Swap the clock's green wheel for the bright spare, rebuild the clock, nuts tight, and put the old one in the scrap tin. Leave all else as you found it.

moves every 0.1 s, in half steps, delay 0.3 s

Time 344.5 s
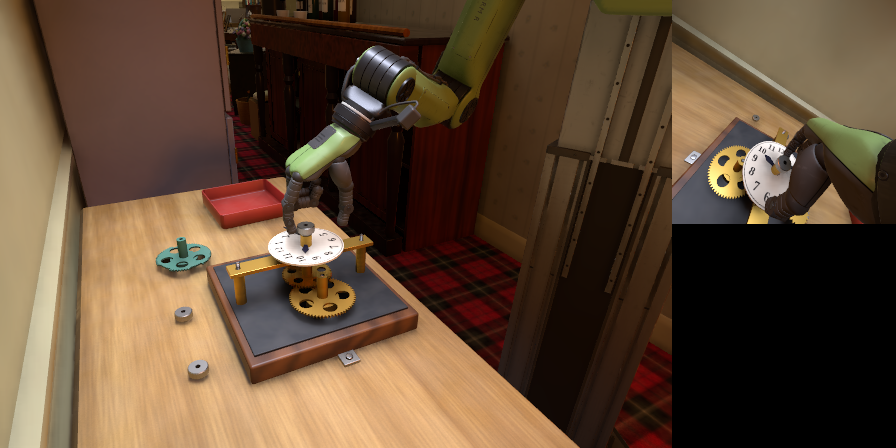C527 R492569397500600500406500465041t515508624i515585626m506543574r490540566e553538468

R517500522i500494500
R523500513500496500500
R524500501500492500500i501495500
R524500489500490500500i501495500
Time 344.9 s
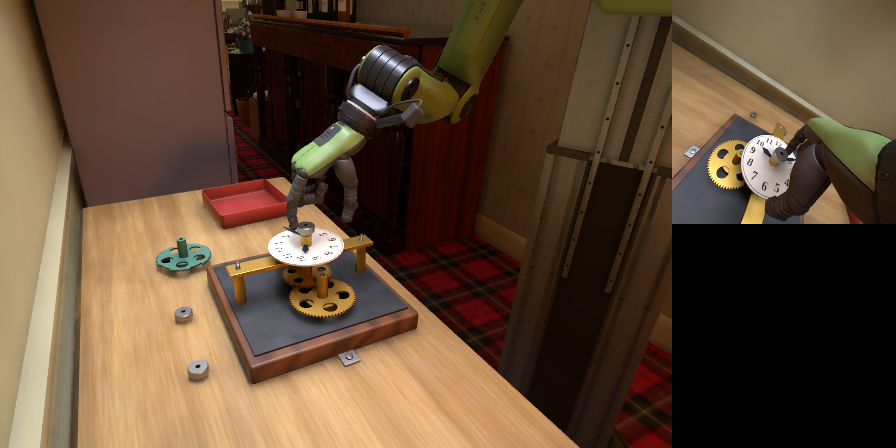C527 R494569400500600499406500467044t515508624i515590625m506543574r490540566e553537472

R521500480500488500500
R512498471500488500500
R502498466500490500500i503501501
R494500467i502504501
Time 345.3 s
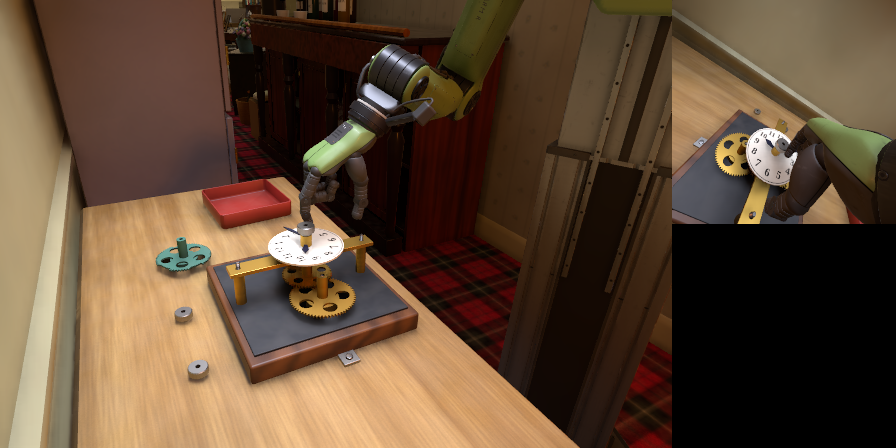C527 R498569402500600500407500464041t515508624i513584625m506543574r490540566e556537475

R485502474i502507501
R478502483500502500500i500509500
R474502495500506500500i499511500
R475500507500508500500i498510499
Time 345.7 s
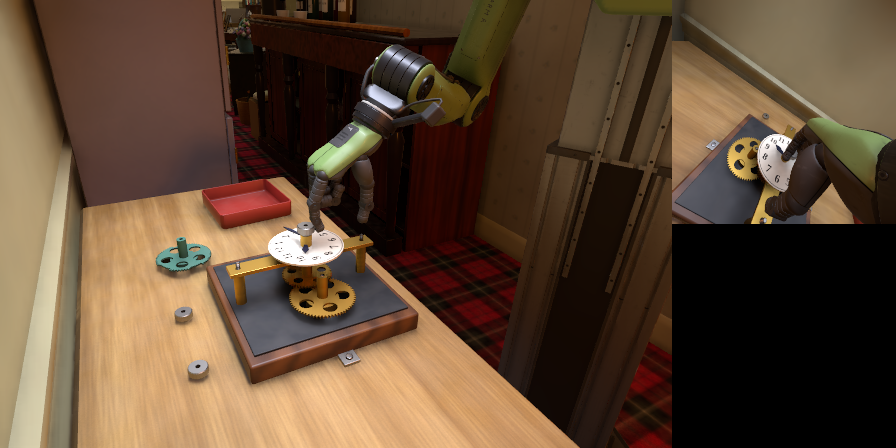C527 R500569397500600500409500458037t515508624i516577625m506543574r490540566e558539470

R478500517500510500500i498508499
R487500527500512500500
R496500532500510500500i498500500
R507498527500506500500i499497500
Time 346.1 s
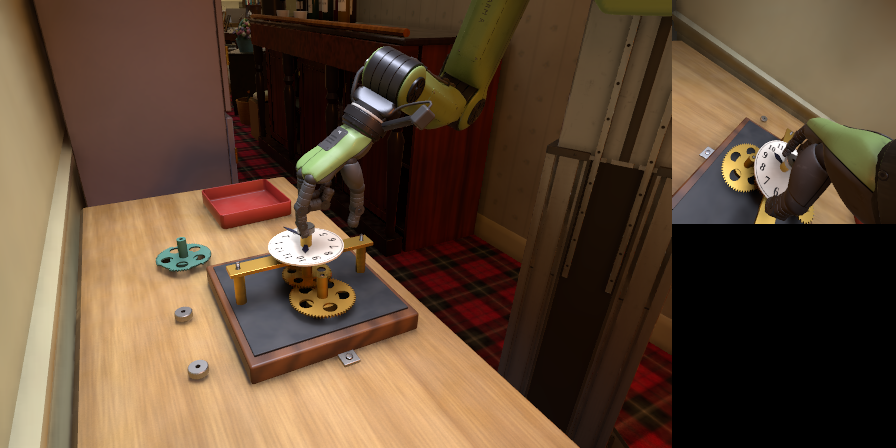C527 R496569395500600500408500461042t515508624i517587626m506543574r490540566e555539467

R514498520i499496500
R519500510500498500500i500495500
R522500503500494500500i500495501
R521500493500490500500i501495501
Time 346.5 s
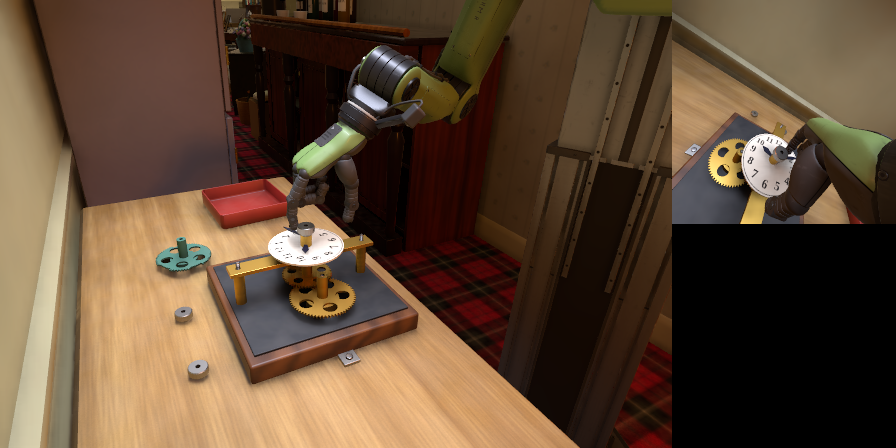C527 R494569401500600500406500467045t515508624i515591625m506543574r490540566e554537472

R522500485500488500500i502494501
R522500487500490500500i503494501
R519498490
R504500502500502500500i503499500
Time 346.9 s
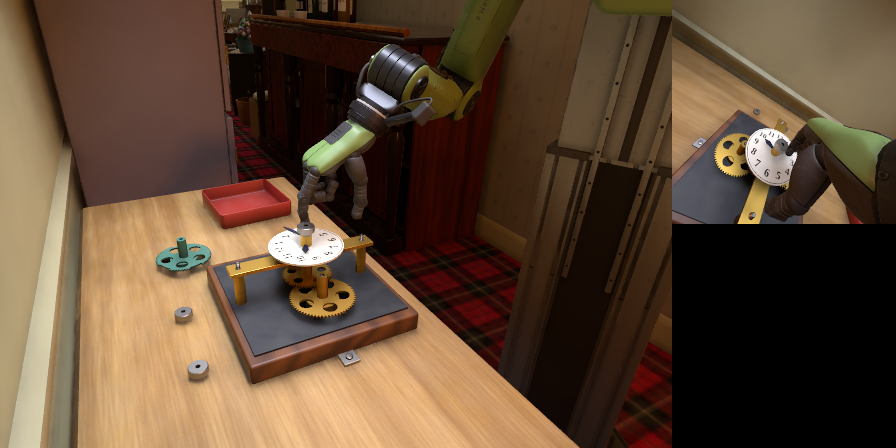C527 R498569402500600500407500464043t515508624i512588625m506543574r490540566e556537475

R486502514500510500500i500502500
R472502515500514500500
R465500504500512500500i499503500
R465500488500508500500
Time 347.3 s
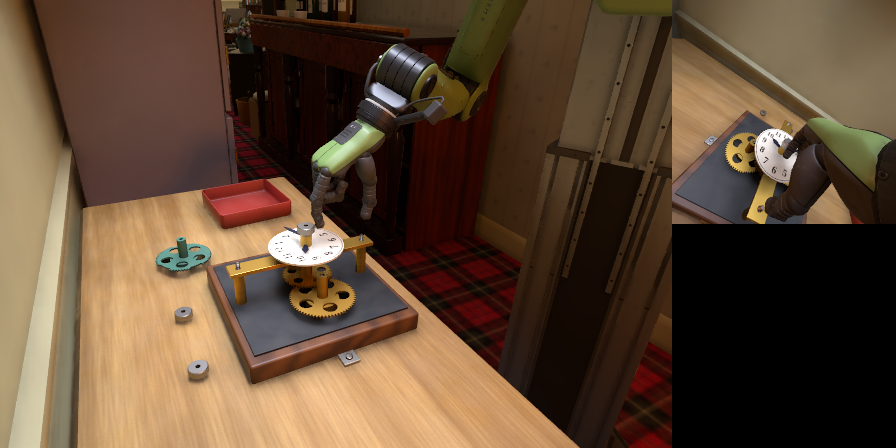C527 R501569401500600500408500461040t515508624i515582626m506543574r490540566e558537475

R469500476
R480498469500496500500
R490498468500492500500
R497500479500494500500
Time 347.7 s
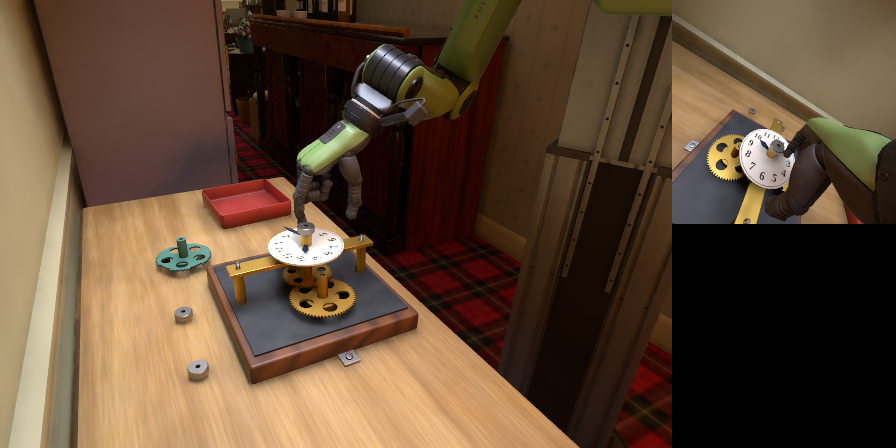C527 R494570402500600500405500469041t515508624i515585626m506543574r490540566e553536474

hold
hold
hold
hold
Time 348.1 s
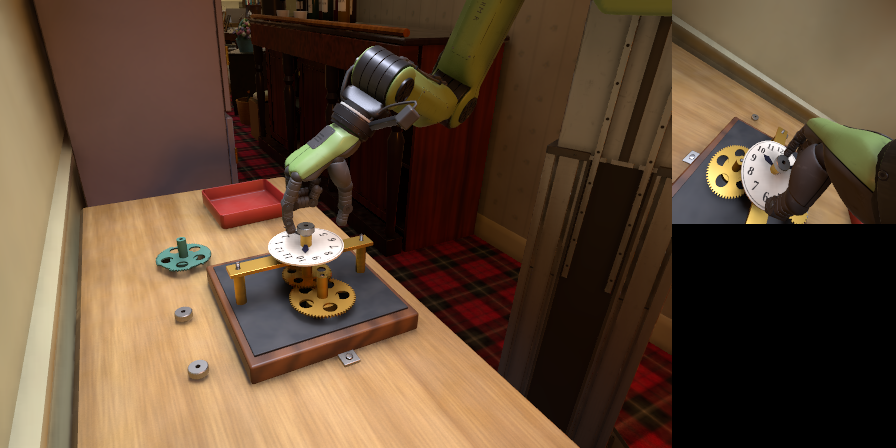C527 R492569397500600500406500466041t515508624i515585626m506543574r490540566e552538467

R497500496508488503500t500505500i500497499
R493500493515474506500t500513500i500489499
R489502491521466511500i500489500
R489502491521462513500t500502500i500496500
R491502491519464512500t500503500i500496500m500500499r500500499
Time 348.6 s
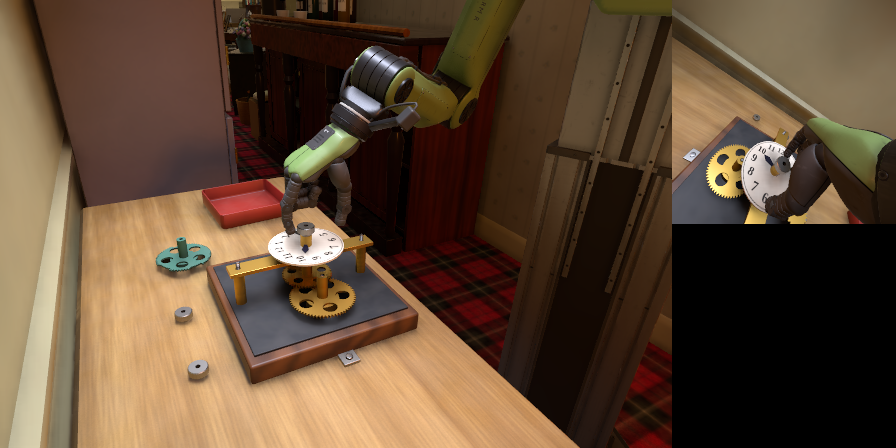C527 R491569396499600503408500461038t515510624i515584625m506543574r490540566e552539467

R493502493515468512500t500499500i500497500m500501500r500501500
R497502496509482507500t500503500i500495500r500500501
Rt501500500i500499500m500500501r500500501
Rt501506499i501495499m500500499r500500499
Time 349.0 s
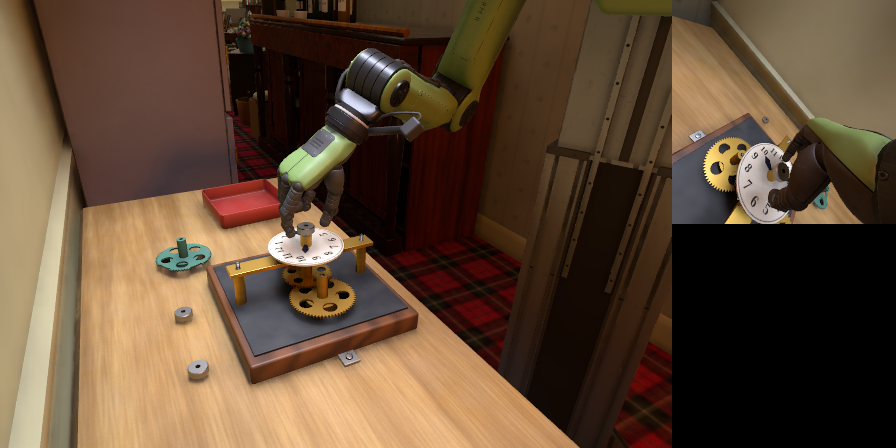C527 R488570395488598515421500439026t515518624i515575625m506543574r490540566e552539464

R500500500500500500500t500502500i500499500m500500501r500500499
Rt500504500i500496500m500500499
Rt499501501i499499501m500500501
Rt500503500i500496500
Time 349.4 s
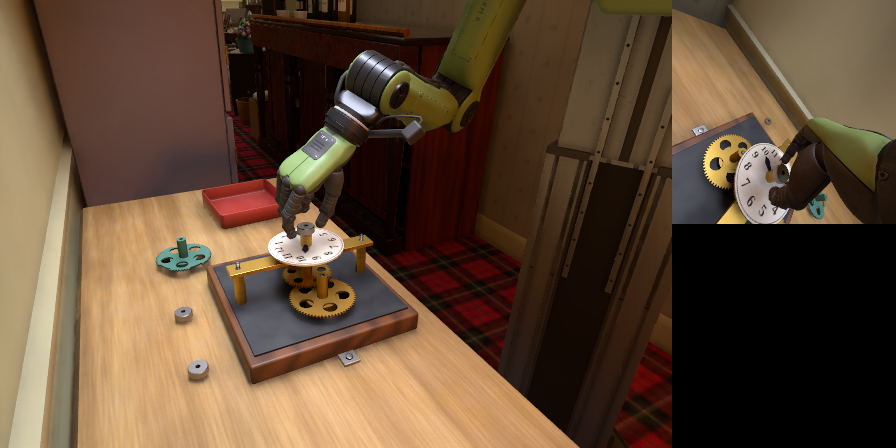C527 R488570395485597517424500434021t516521624i516571625m506544574r490540566e552539463

Rt500504500i500496500
Rt500505500i500495500
Ri500495500
Rt500504500i500495500
Ri500495499
